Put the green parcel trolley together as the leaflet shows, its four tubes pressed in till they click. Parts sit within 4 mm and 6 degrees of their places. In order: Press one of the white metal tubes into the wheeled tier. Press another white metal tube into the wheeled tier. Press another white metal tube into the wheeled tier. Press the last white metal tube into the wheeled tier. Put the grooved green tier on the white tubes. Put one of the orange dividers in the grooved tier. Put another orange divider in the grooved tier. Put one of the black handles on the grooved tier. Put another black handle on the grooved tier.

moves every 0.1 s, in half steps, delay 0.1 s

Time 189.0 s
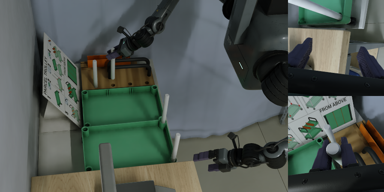C548 R474829609424564511515500599023e564735653 L575836465429566524569572504094e689756469

R484470395500484500500
R485486390500482500500e457526470
R487492389500482500500
R487494389500482500500
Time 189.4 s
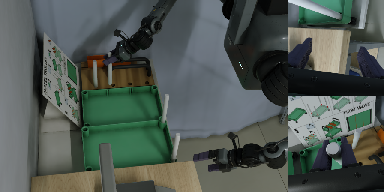C548 R471819586423564501501500600023e558738650 L575836465429566524569572504094e689756469

R487498389500482500500
R485498387498482501500
R487498389500480500500
R487496389499480498500
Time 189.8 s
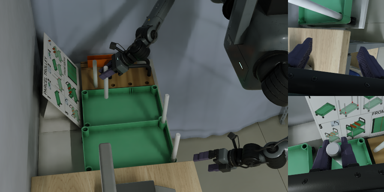C548 R468818561424564491488500599023e548746640 L575836465429566524569572504094e689756469

R487496389499480498500
R487496389500480500500
R487496389500482500500
R488496390500482500500
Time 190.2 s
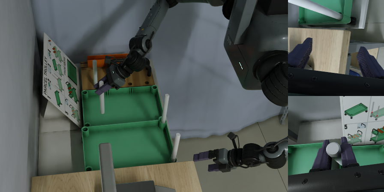C548 R466817539426564480474500597023e539752627 L575836465429566524569572504094e689756469

R489496389500480500500
R489498389500482500500
R487496389500482500500
R488496390500482500500
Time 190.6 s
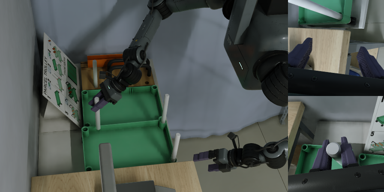C548 R463817515430564470461500592023e531757610 L575836465429566524569572504094e689756469

R488496390498484501500
R488496390500484500500
R489496392500484500500
R489498395500486500500
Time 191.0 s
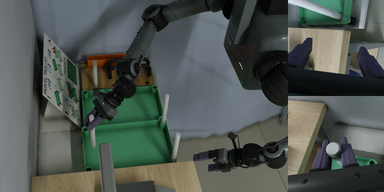C548 R460816490434564461449500586023e525758591 L575836465429566524569572504094e689756469

R491504403500488500500
R493516432
R496528465
R500524490
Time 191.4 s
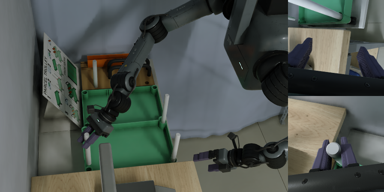C548 R458817467438564455441500581023e524757572 L575836464429566524569572504094e689756469

hold
hold
R498508501
R499516498499500498500
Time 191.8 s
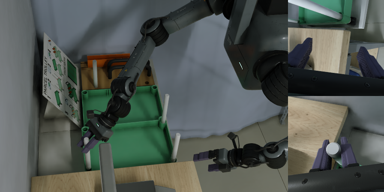C548 R458820466438564455441500581023e525758570 L575836465429566524569572504094e689756469

R500518500
R500518500
R500520500
R500522500
